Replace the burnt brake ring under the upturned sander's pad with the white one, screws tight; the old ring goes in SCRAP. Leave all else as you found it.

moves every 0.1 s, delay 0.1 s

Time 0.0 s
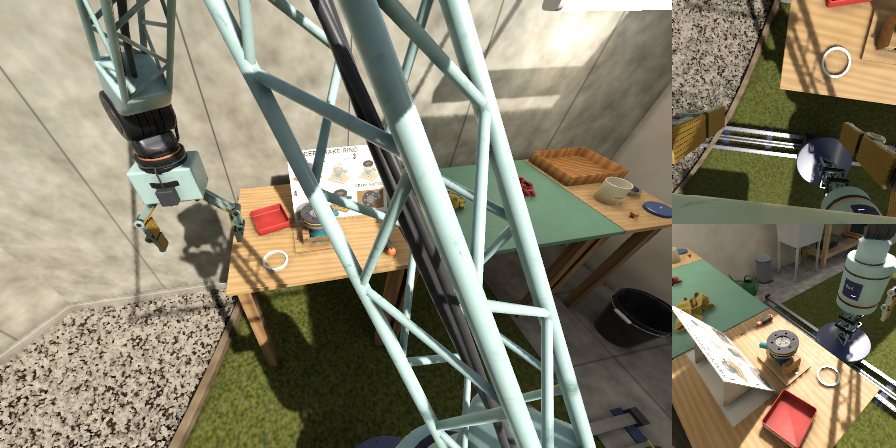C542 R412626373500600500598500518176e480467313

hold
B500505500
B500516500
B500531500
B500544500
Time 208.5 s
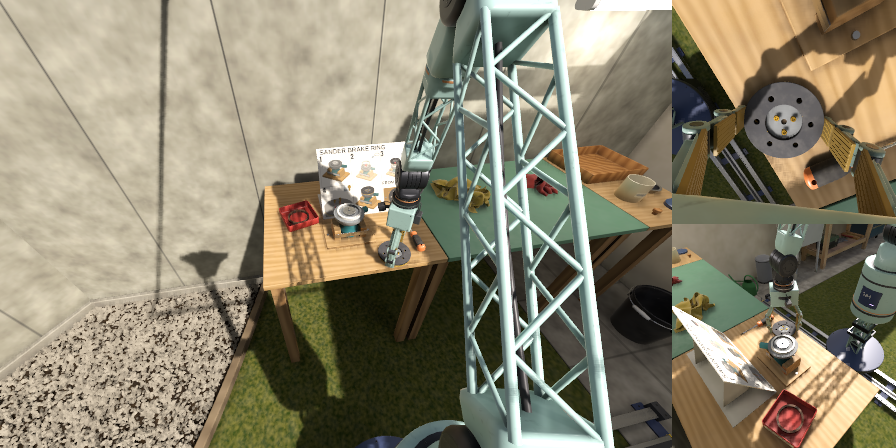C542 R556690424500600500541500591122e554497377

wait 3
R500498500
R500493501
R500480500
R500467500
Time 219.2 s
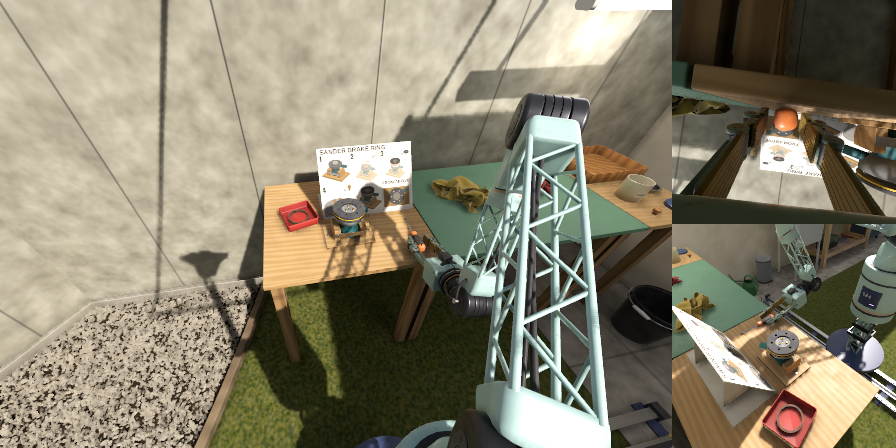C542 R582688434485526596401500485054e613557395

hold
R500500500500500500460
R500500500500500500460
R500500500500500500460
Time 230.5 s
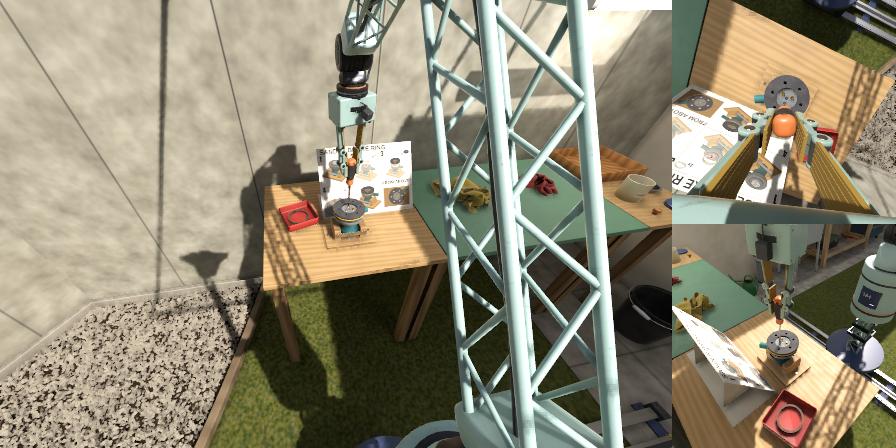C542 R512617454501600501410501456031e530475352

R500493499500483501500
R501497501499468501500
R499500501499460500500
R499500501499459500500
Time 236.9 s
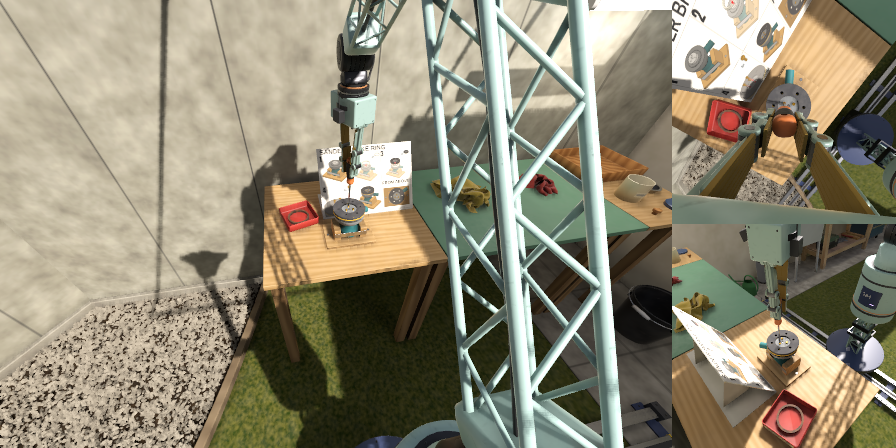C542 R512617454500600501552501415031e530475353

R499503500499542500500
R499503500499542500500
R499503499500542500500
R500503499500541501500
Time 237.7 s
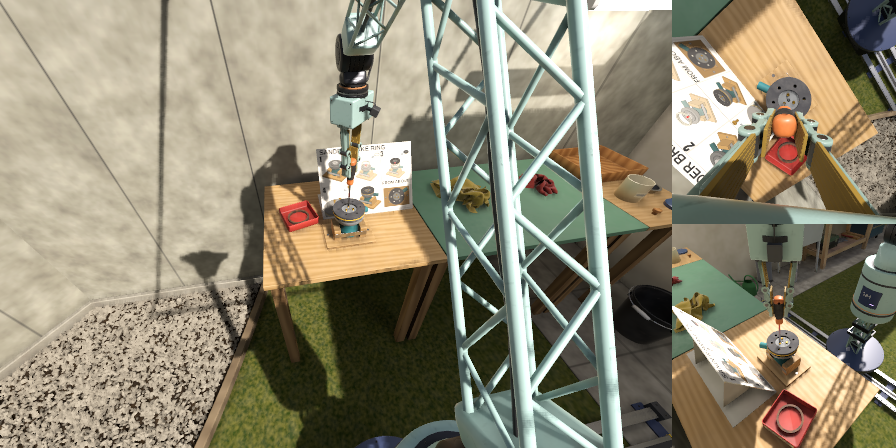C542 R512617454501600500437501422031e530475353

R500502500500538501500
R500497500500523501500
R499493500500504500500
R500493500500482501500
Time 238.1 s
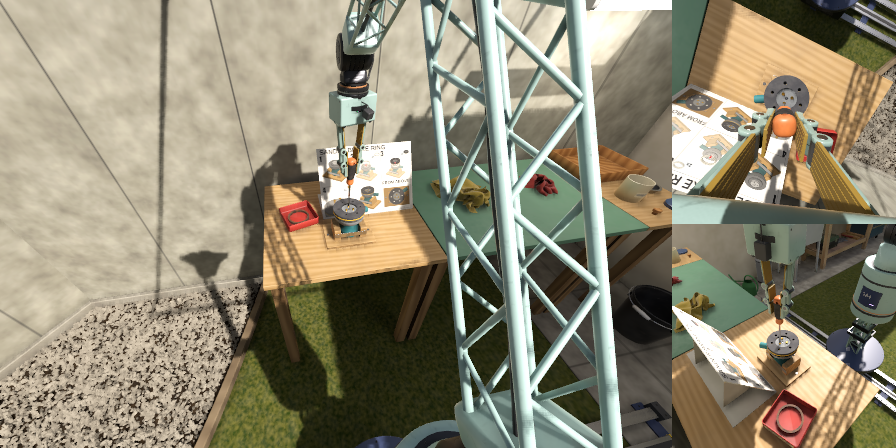C542 R512616455500600500411500455031e530475353

R501497499501467501500
R500500500500460500500
R499500500500459500500
R499500500500459499500
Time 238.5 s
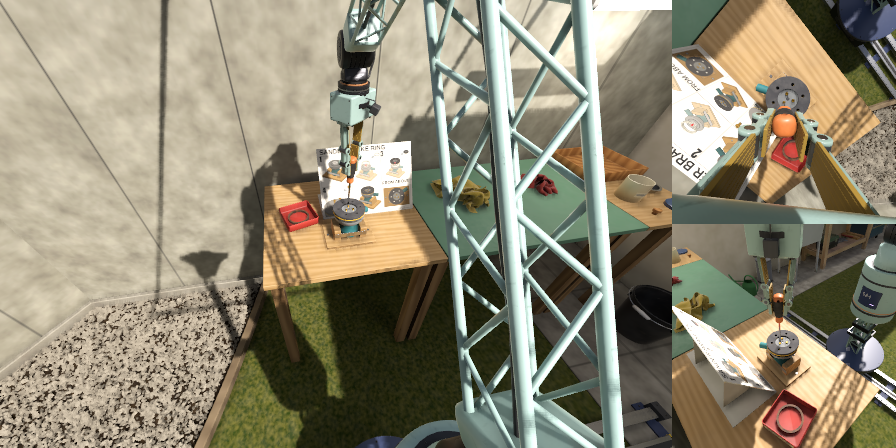C542 R512615454500600500442500419031e531474352

R500500500500460500500
R499499500500460500500
R500500500500459500500
R500500500500459500500
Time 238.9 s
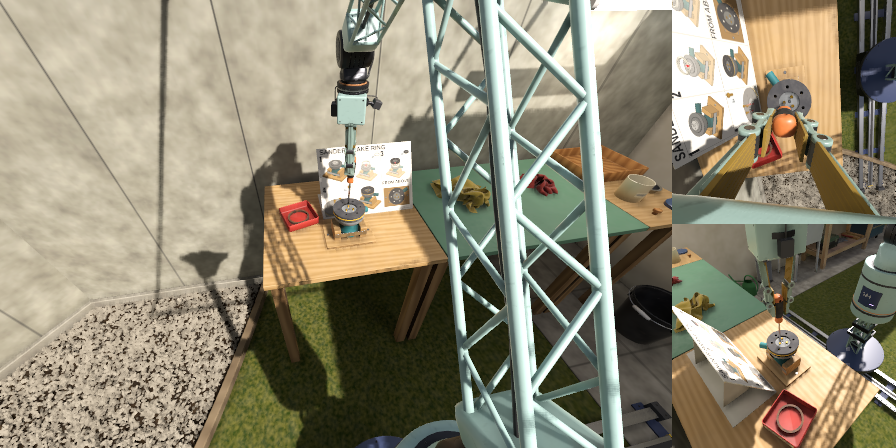C542 R511615454500600500498500400031e530474352

R500500500500459500500
R500499500500459500500
R500499500500459500500
R500500500500459500500
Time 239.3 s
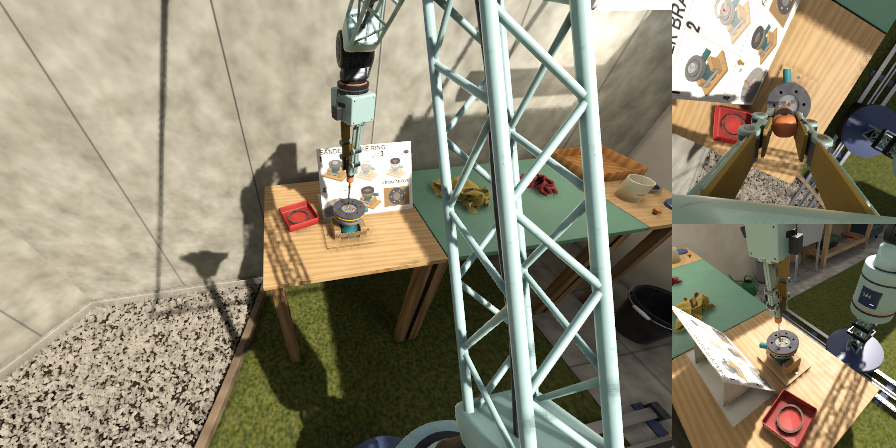C542 R511615454500600500556500417031e530474352

R500500499500459500500
R500500499500459500500
R500499500500459500500
R500500500500459500500
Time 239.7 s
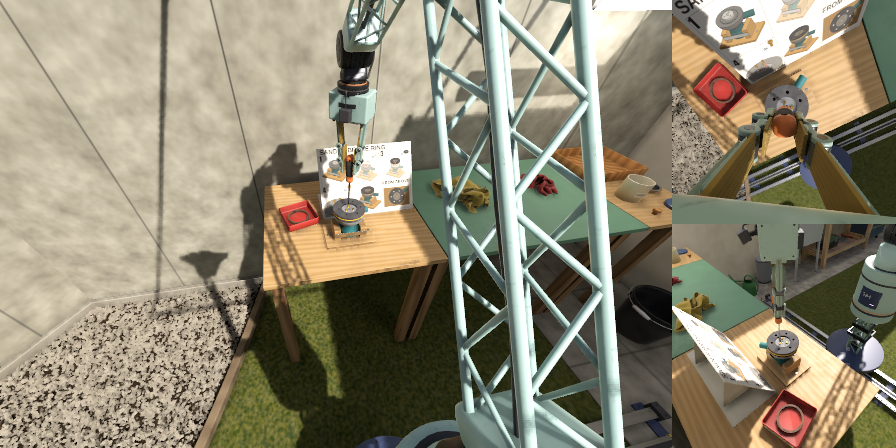C542 R511615454500600500594500465031e530474352

R501500499500460500500
R501500500500460500500
R499500500500459499500
R499500500500458499500
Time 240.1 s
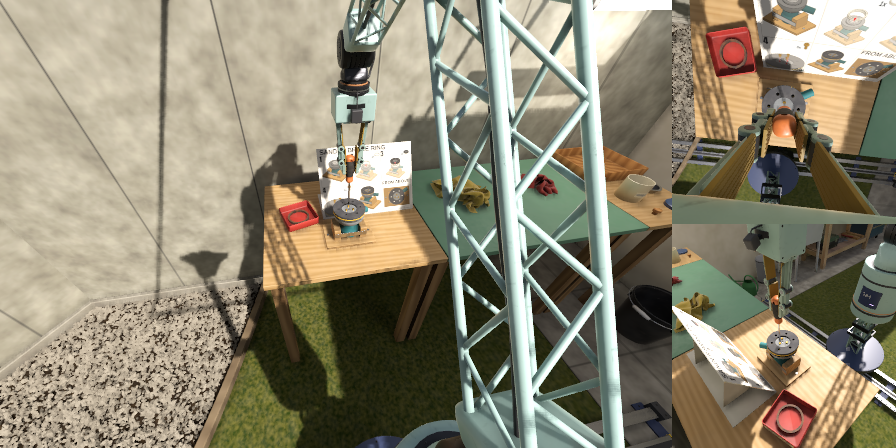C542 R512615454500600500597500525031e531474352

R500499500500459500500
R500499500500459500500
R500500500500459500500
R500500500500459500500
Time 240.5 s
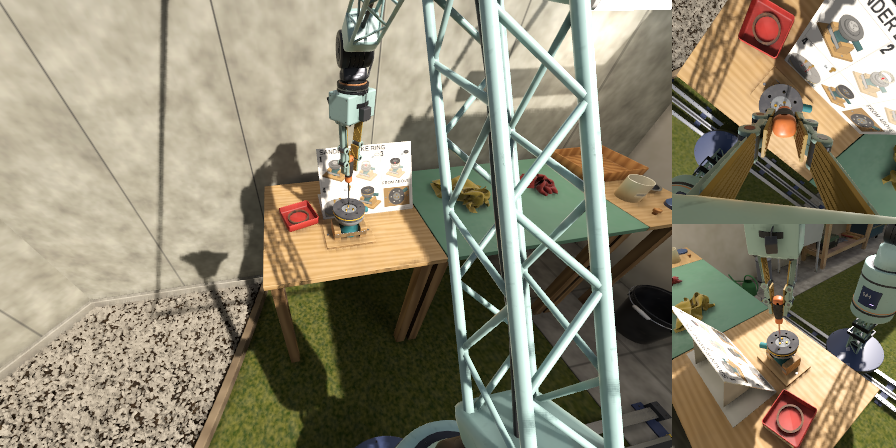C542 R511615454500600500565500576031e530474352

R501500500500459500500
R500500500500459500500
R500500500500459500500
R501499500500459500500
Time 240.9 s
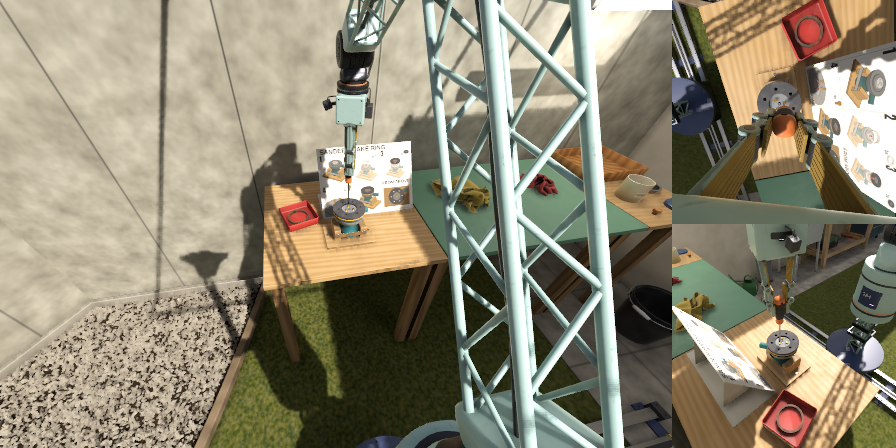C542 R511615454500600500509500600031e530474352

R501499500500459500500
R500500500500459500500
R500500500500465500500
R500500500500480500500
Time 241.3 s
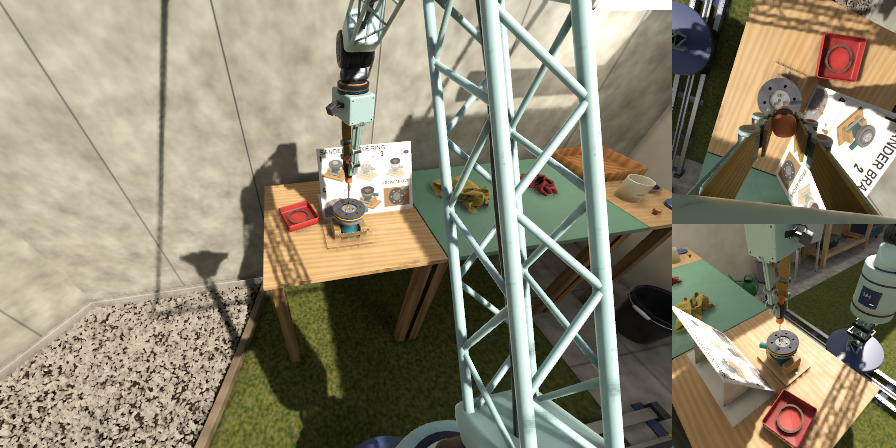C542 R512615454500600500451500587031e530474352

R500499500500493500500
hold
R500500500
R500501500
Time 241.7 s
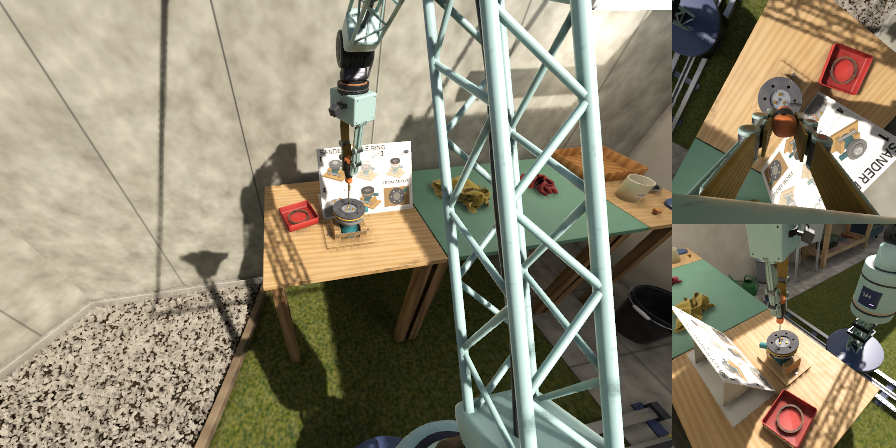C542 R512615454500600500441500581031e530474352

R499504500
R499506500
R500506500
R500504499500504500500
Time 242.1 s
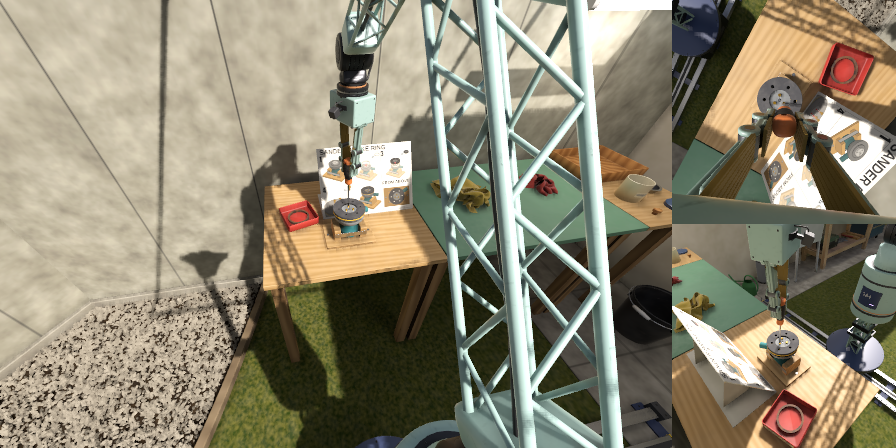C542 R512617454500600500441500581031e530475353

R500504501500520500500
R500504501500535500500
R500503501500541500500
R500503499501541500500
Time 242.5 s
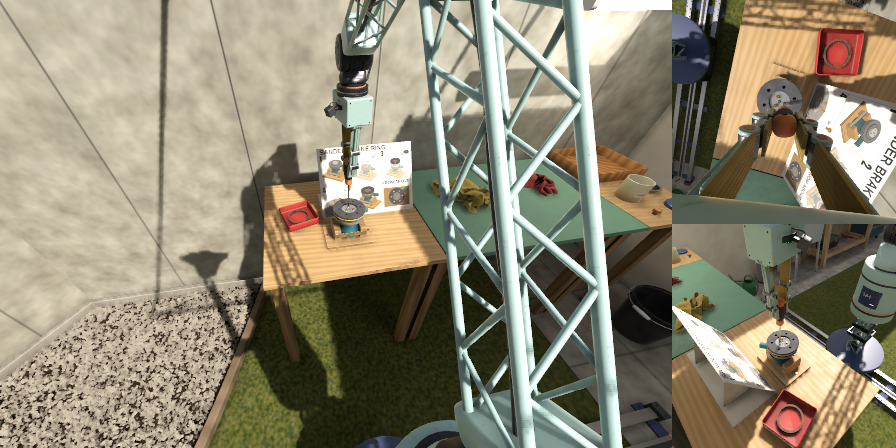C542 R511617454500600499472501596031e530475353

R500503499501541500500
R500503501500542500500
R500503501500542500500
R500503501500541500500
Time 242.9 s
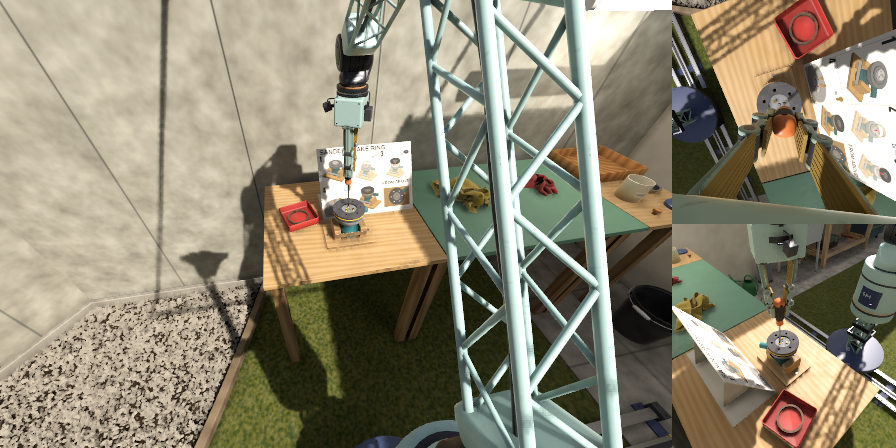C542 R511617454500600500532500595031e530475353

R501503499501541500500
R501503500500541500500
R501503500500542500500
R501503500500542500500
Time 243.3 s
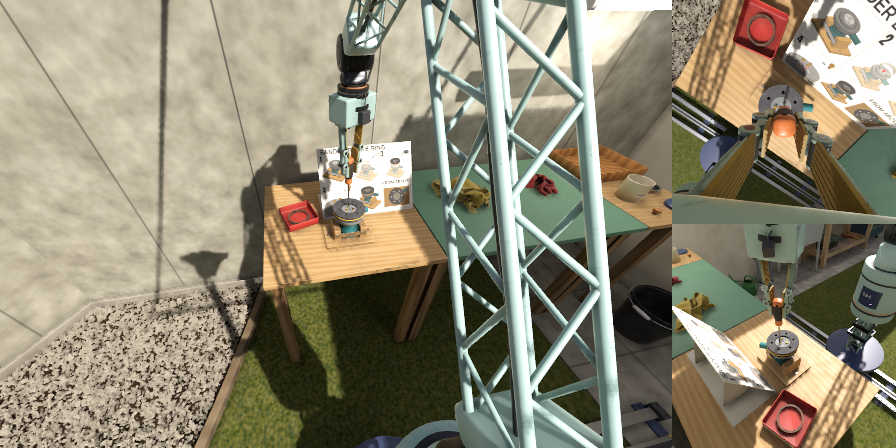C542 R511617455500600500580500559031e530475353

R501503500500542500500
R499503500500542499500
R499503501499541499500
R501503499500541500500
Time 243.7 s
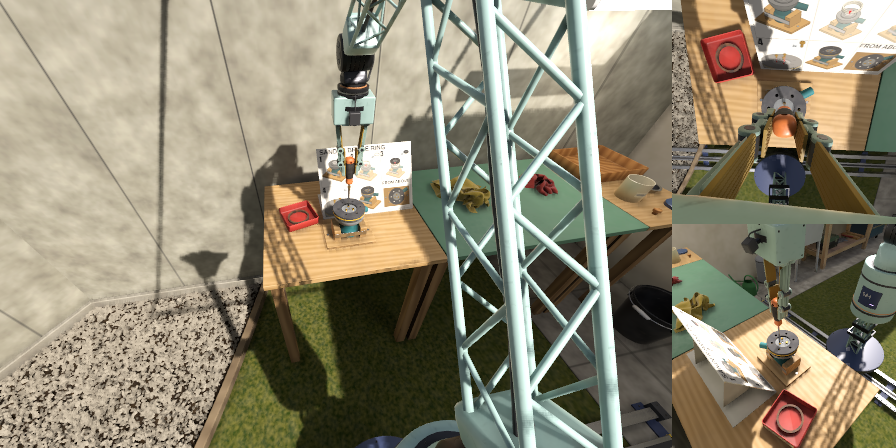C542 R511617455500600500600500502031e530475353

R502503499500542501500
R500503499500542500500
R499503500499541499500
R499503500499541499500
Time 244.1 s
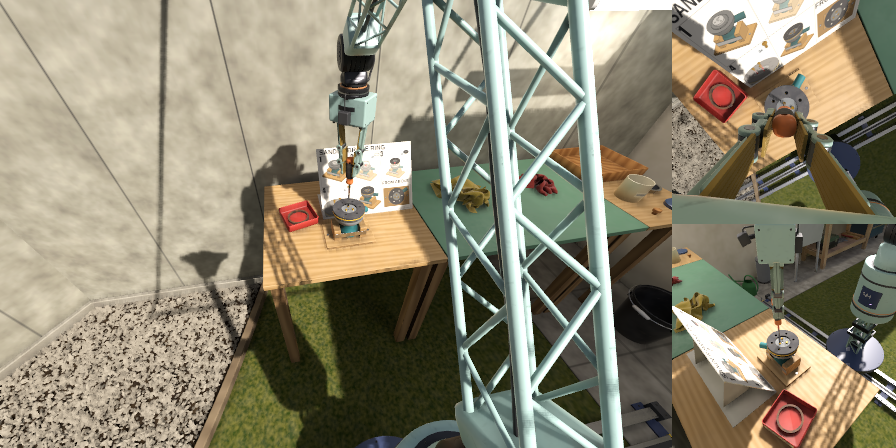C542 R511617454500600500583500444031e530475353

R501503499500542501500
R501503499500542501500
R501503499500542501500
R499503500499541500500
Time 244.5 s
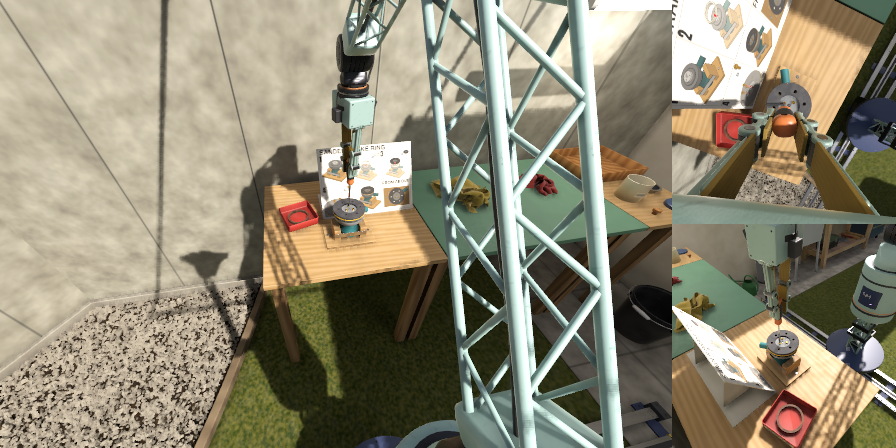C542 R512617454500600501536501407031e530475353

R499503500499541500500
R499503501499541500500
R500503499500542501500
R500503500500542501500
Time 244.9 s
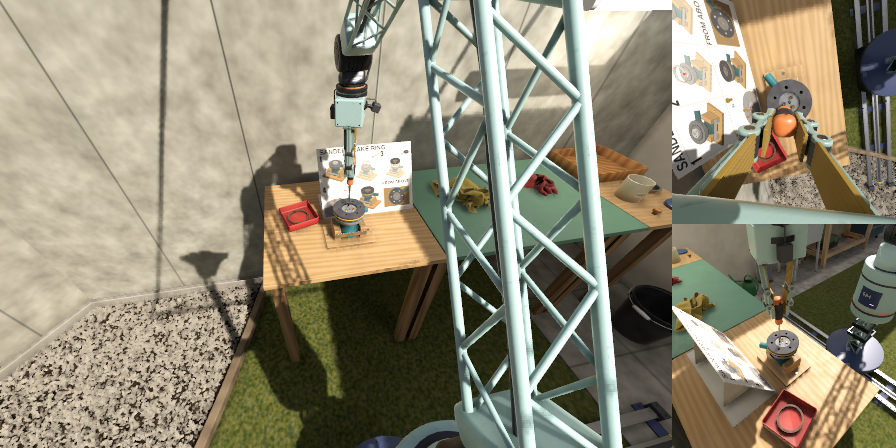C542 R511617455501600500476500403031e530475353

R500503500500542501500
R500503500500541501500
R500503500500541501500
R500501499501535501500
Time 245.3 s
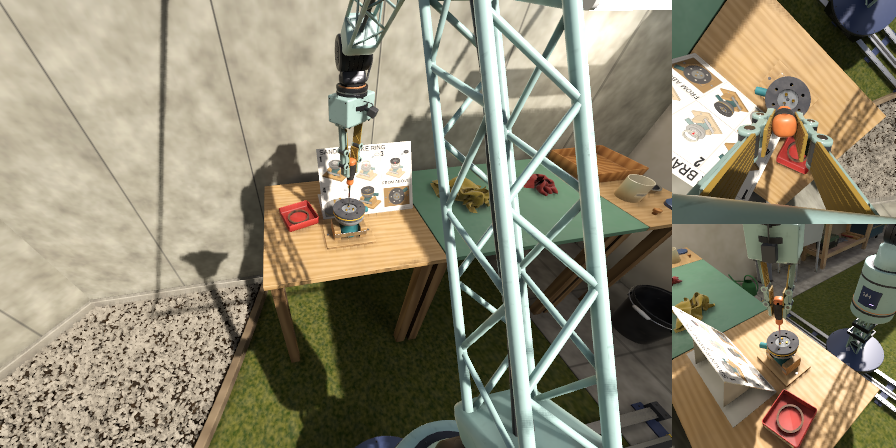C542 R512617455501600500424501435031e530475353

R500496500500520501500
R500493500500500501500
R500494500500479501500
R500498500500465500500
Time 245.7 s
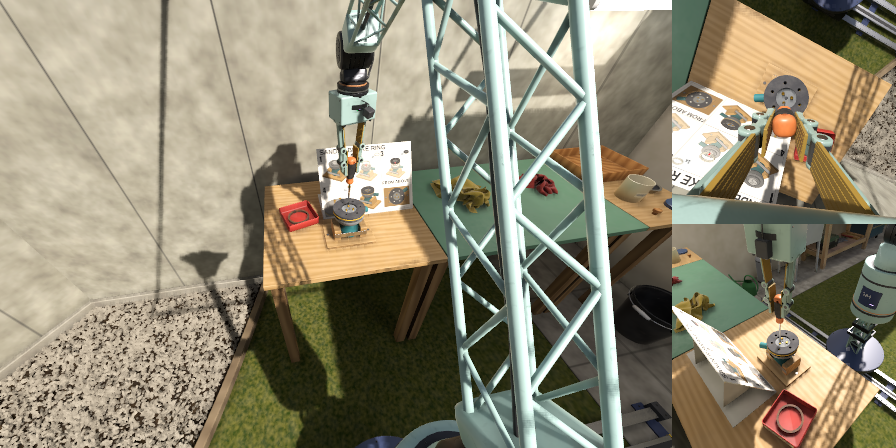C542 R512615454500600500414500449031e530475353

R500500500500459500500
R500499500500459500500
R500499500500460500500
R500500500500460500500
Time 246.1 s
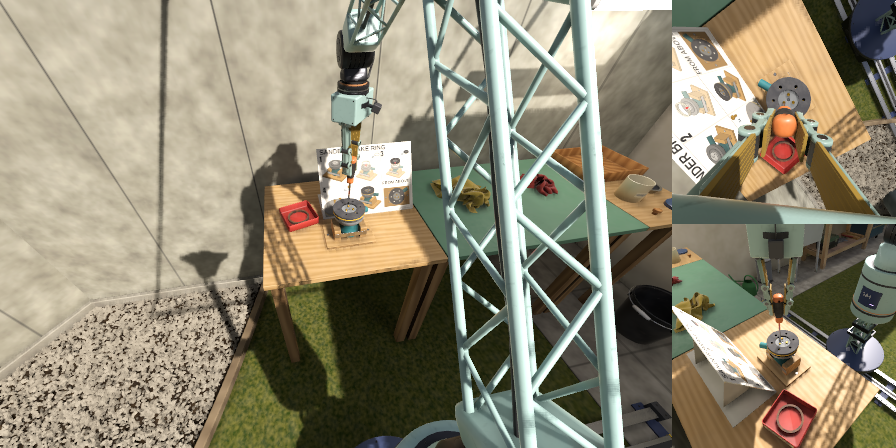C542 R512615454500600500457500409031e530474352

R500500500500459500500
R500500500500459500500
R500500500500459500500
R500500500500459500500
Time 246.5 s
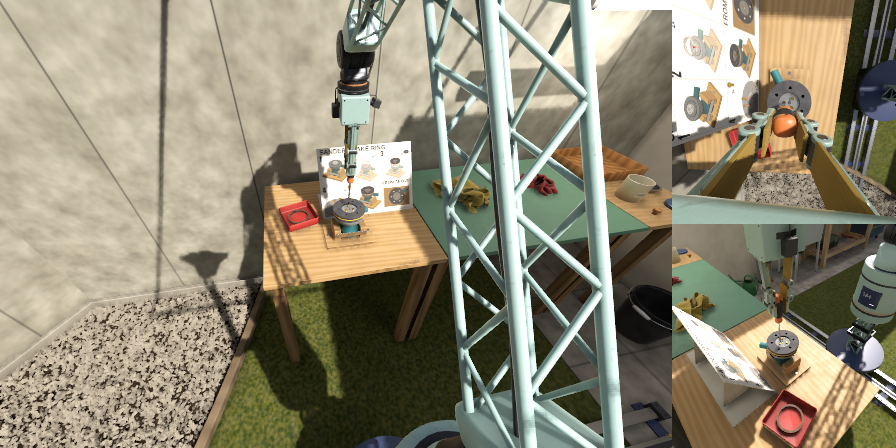C542 R512615454500600500517500401031e530474352

R500500500500459500500
R500499500500459500500
R500499500500459500500
R500500500500459500500
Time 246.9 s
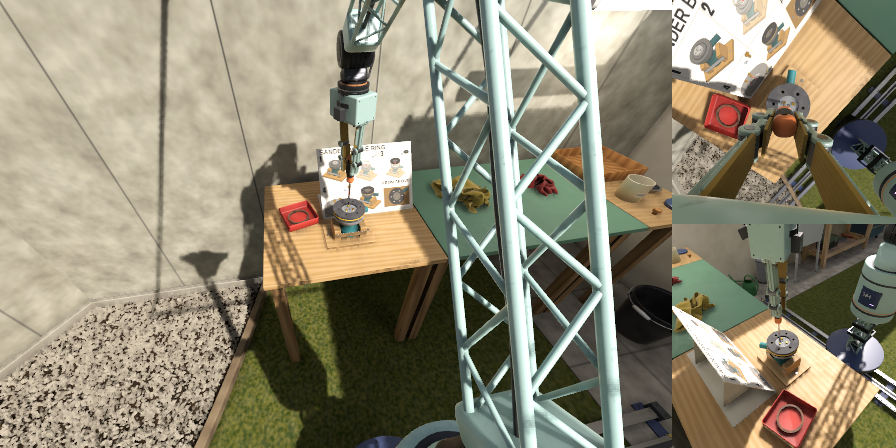C542 R512615454500600500571500429031e530474352

R500500500500459500500
R500500500500459500500
R498500500500459499500
R498500500500459499500
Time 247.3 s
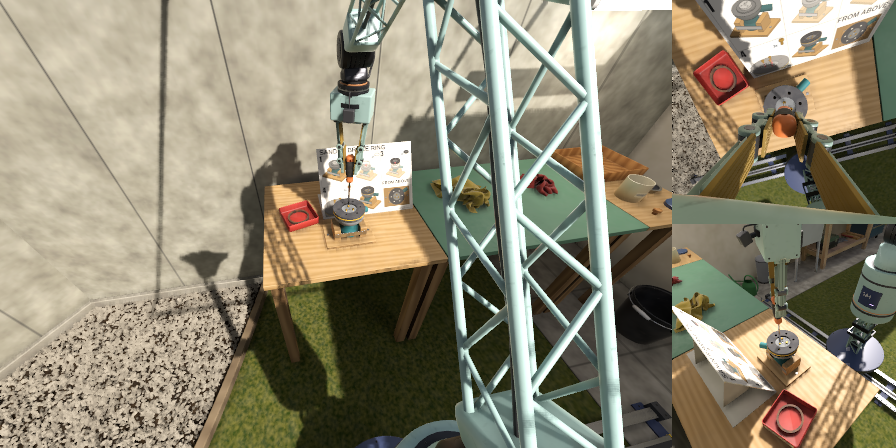C542 R512615454500600500599500483031e530474352

R500500500500460500500
R501499500500459500500
R502500500500459501500
R500500499500459500500
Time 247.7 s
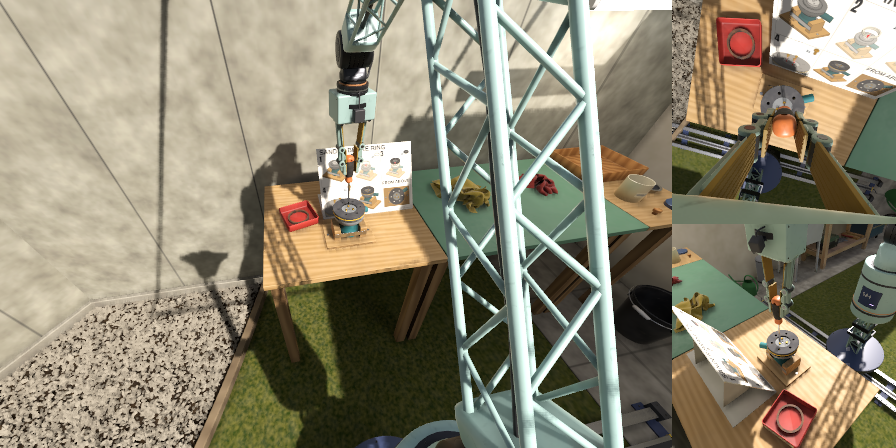C542 R511615454500600500591500542031e530475352

R500500500500459500500
R500499500500459500500
R500499500500459500500
R500500500500459500500
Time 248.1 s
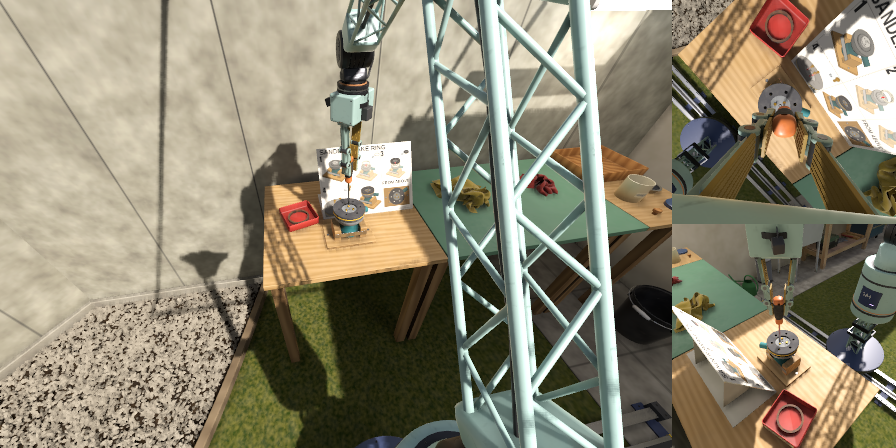C542 R512615454500600500550500587031e530474352

R500500500500459500500
R500500500500459500500
R500500500500459500500
R500500500500459500500
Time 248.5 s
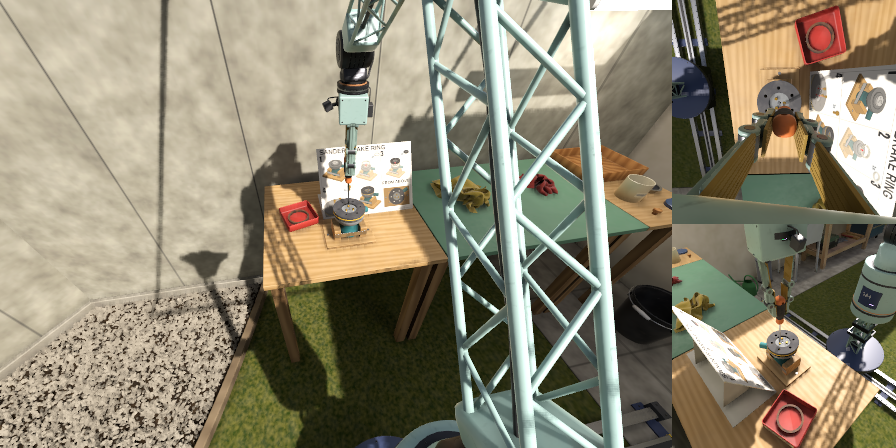C542 R511615454500600500491500600031e530474352

R500500500500460500500
R500499500500467500500
R500499500500483500500
R500500500500495500500
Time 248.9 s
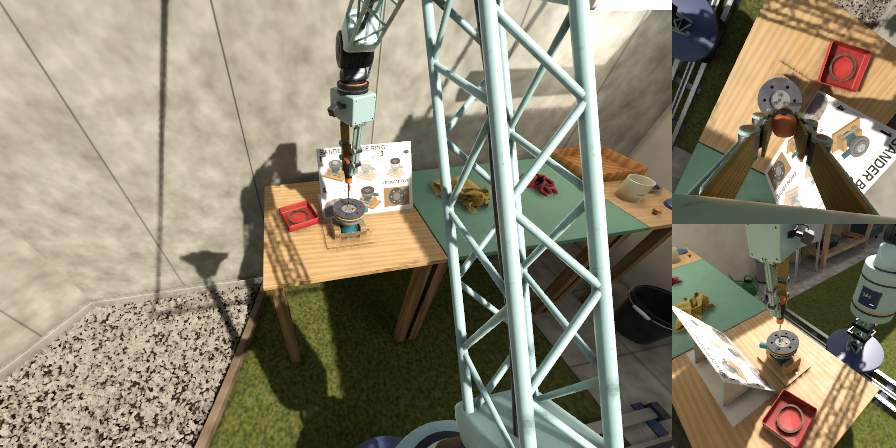C542 R512615454500600500442500582031e530474352

R500500500
hold
R500501500
R500504500
R500506500500499500500
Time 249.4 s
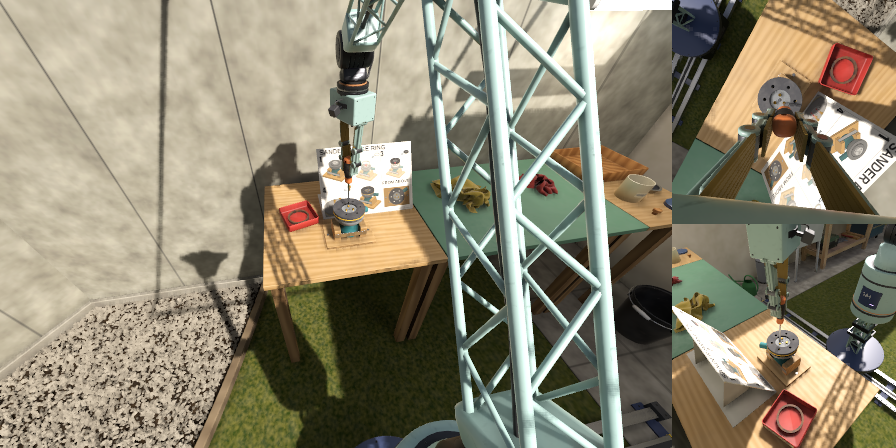C542 R512615454500600500441500581031e530475352

R500506500
R500504500500508500500
R500504499501524500500
R500503499501536500500
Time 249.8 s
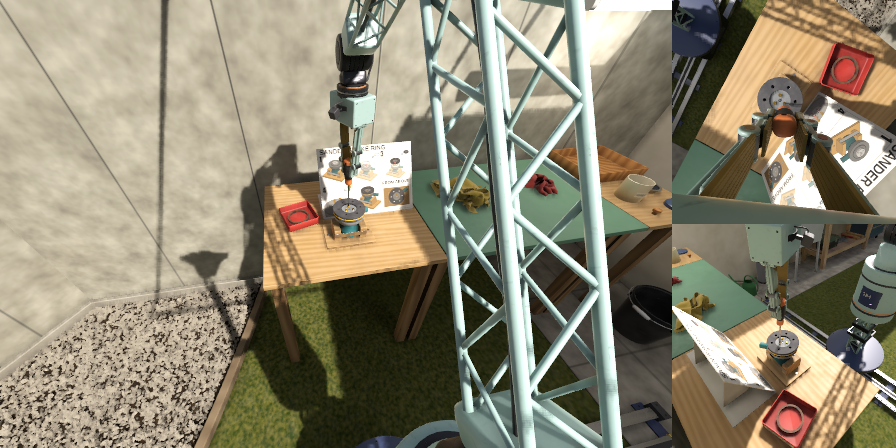C542 R511617454500600500444500583031e530475353

R500503501500541500500
R499503501500542500500
R500503501500542500500
R500503499501541500500
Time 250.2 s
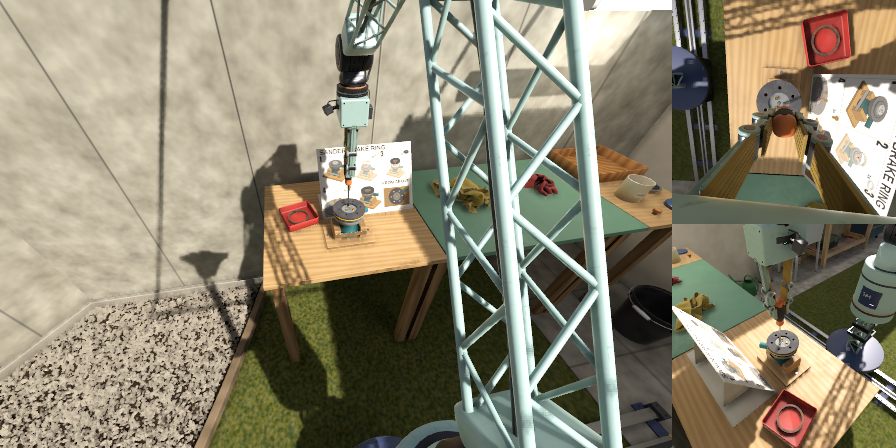C542 R511617454500600499497501600031e530475353

R502503501500541501500
R500503501500542500500
R501503499501542500500
R500503500500542499500
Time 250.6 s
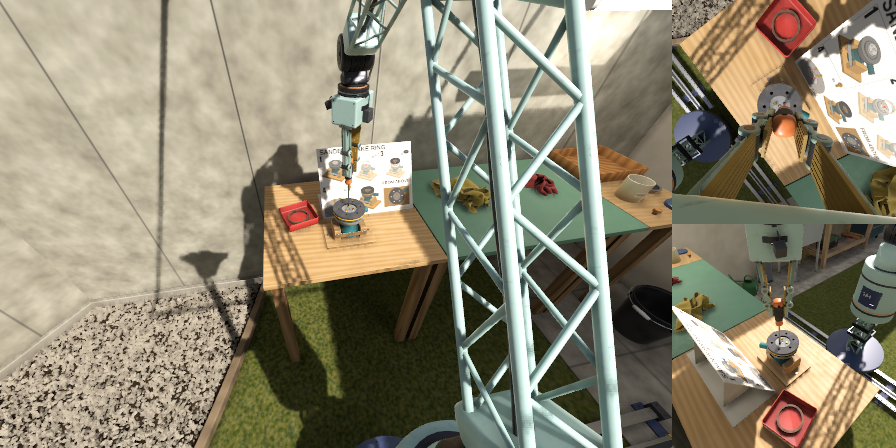C542 R511617455499600500555501583031e530475353

R501503500500541500500
R500503500500541500500
R501503499500542500500
R501503499500542500500
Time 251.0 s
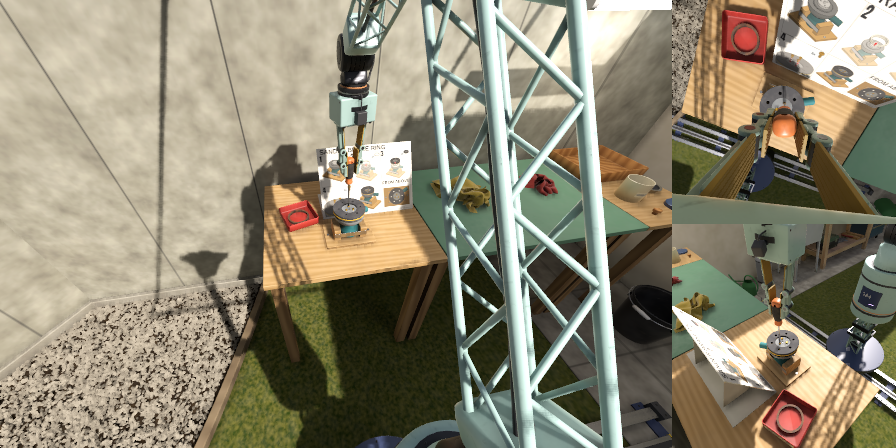C542 R512617454500600500593500537031e530475353

R500503500499541500500
R499503500499541499500
R499503500499542499500
R500503500499542500500
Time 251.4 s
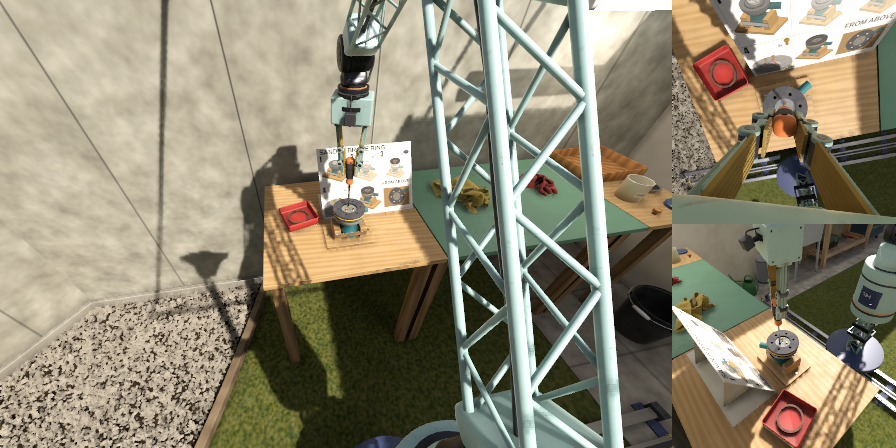C542 R512617455500600501597500476031e530475353

R501503499500541501500
R501503499500541501500
R500503500499542500500
R500503500499542500500
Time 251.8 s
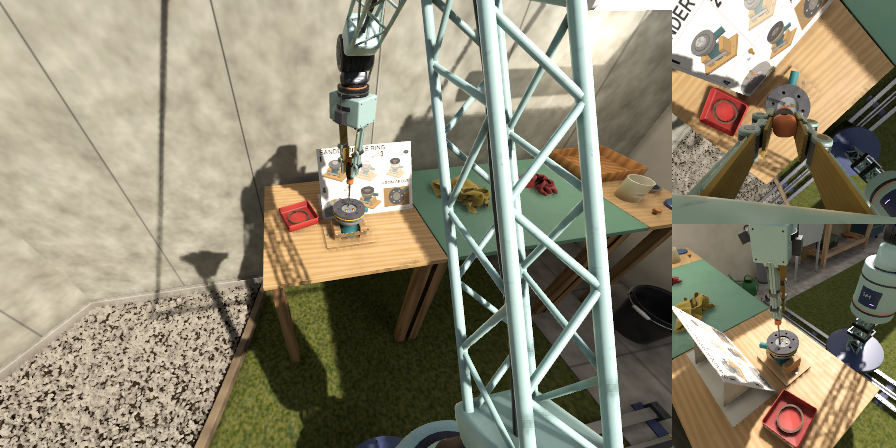C542 R512617454500600500566500425031e530475353

R499503500499542500500
R500503499500542501500
R500503499500541501500
R500503499500541501500
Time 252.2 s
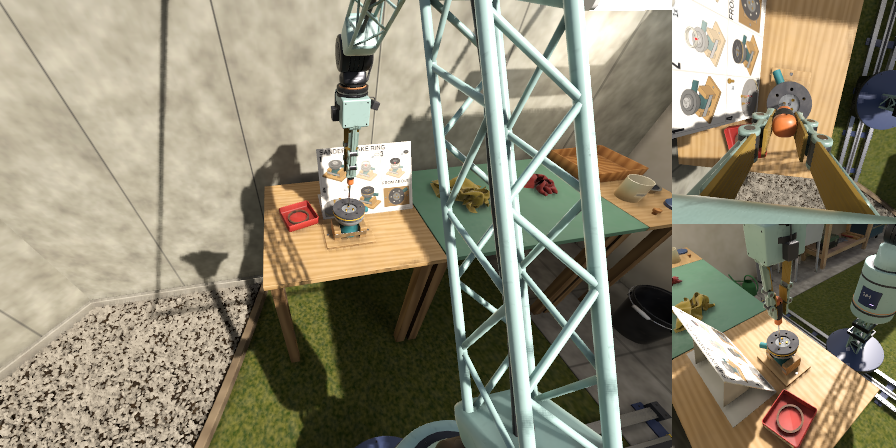C542 R512617455500600500510500400031e530475353

R500503501499541501500
R499503499500542500500
R499503500500542500500
R500503500500541501500
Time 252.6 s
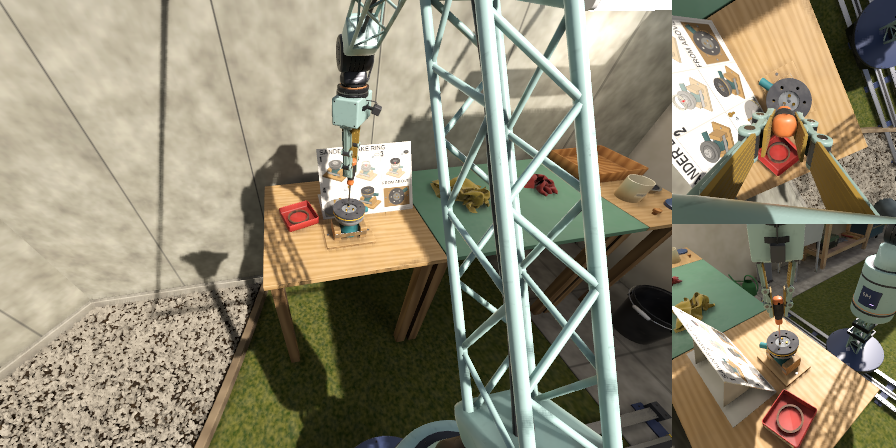C542 R512617454500600500451500413031e530475353

R500503500500541501500
R500500500500532501500
R498495499501516500500
R499493500500495500500
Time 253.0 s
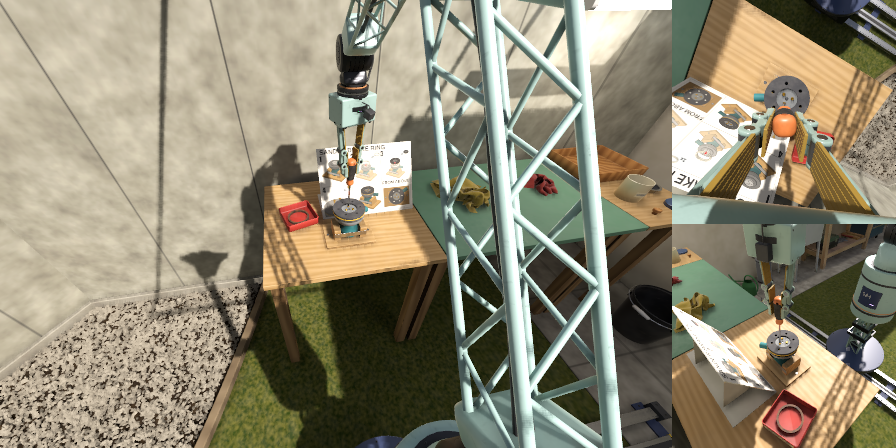C542 R512617454500600500412500452031e530475353

R500494500500475501500
R502498500500463501500
R502500500500460501500
R500500500500460500500
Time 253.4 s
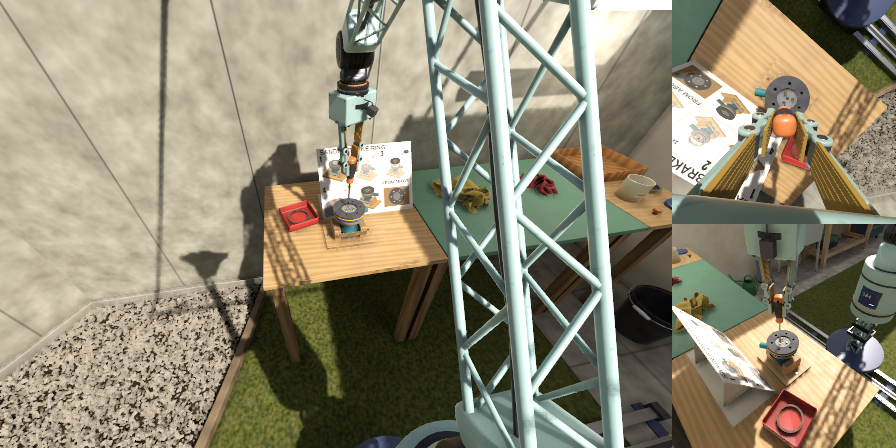C542 R512616454500600500429500429031e530474352

R500500500500459500500
R499499500500459499500
R500499501500459500500
R500500500500459500500
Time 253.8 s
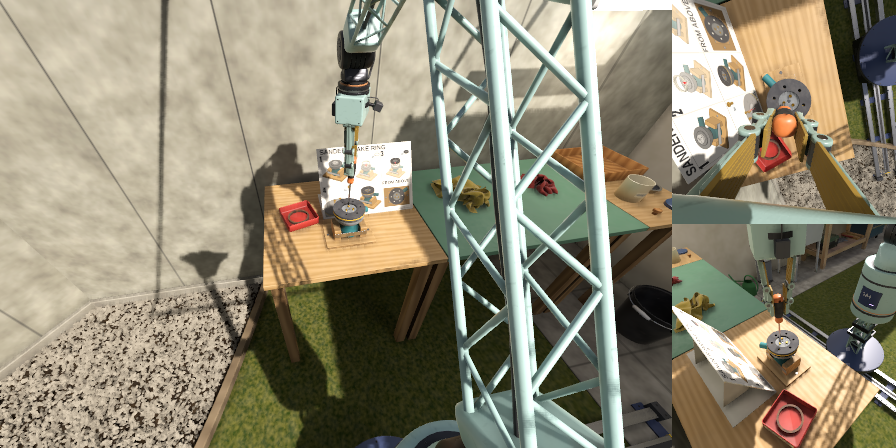C542 R512615454500600500482500402031e530474352

R500500500500459500500
R499500500500460500500
R500500500500459500500
R500500500500459500500
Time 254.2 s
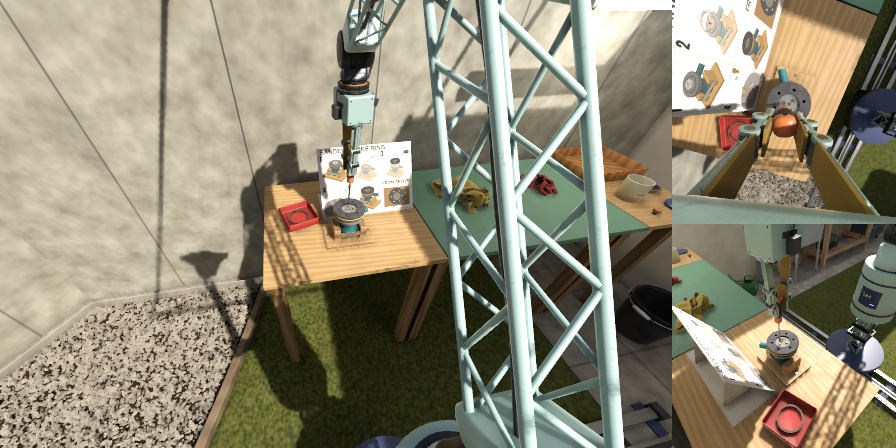C542 R512615454500600500542500409031e530474352

R500499500500459500500
R500499500500459500500
R500500500500459500500
R500500500500460500500
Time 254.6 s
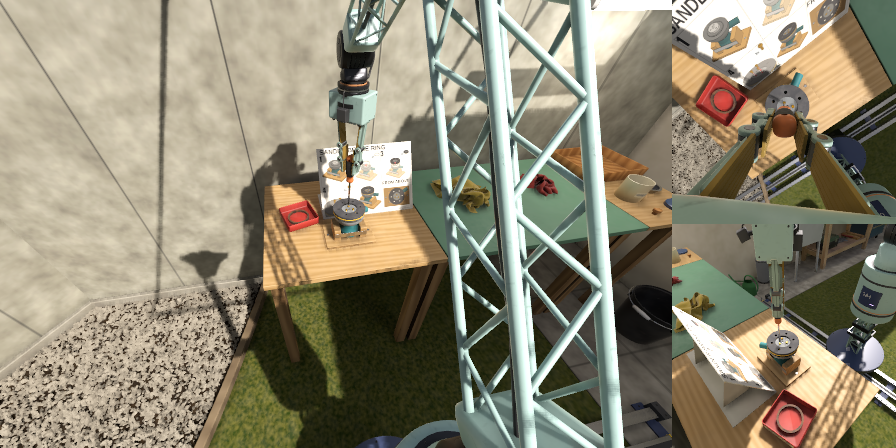C542 R512615454500600500587500450031e531474352

R500500500500459500500
R500500500500459500500
R500500500500459500500
R500500500500459500500
